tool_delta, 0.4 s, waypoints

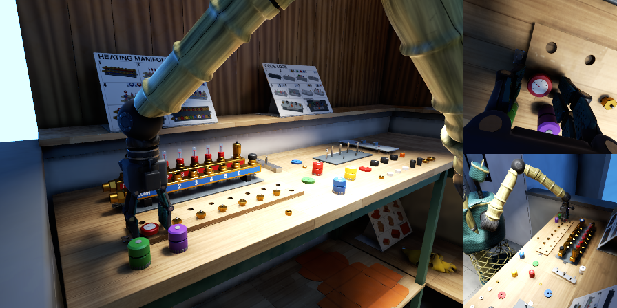R -182 298 548, 0 100 0, 82 0 57, 58. Base. Camera 1218, 0 25 97, 100 0 0

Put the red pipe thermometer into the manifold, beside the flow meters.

R500500502500500500495 B500500500
